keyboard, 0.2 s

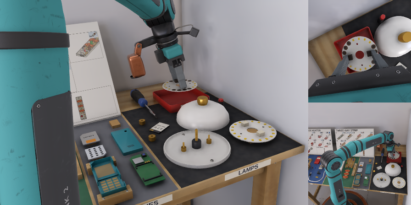R 58 293 846, 24 97 5, 22 0 -98, 67. Camera 369, -3 39 92, 100 7 0

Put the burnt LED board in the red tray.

> a1 f10 w2 e1 x12
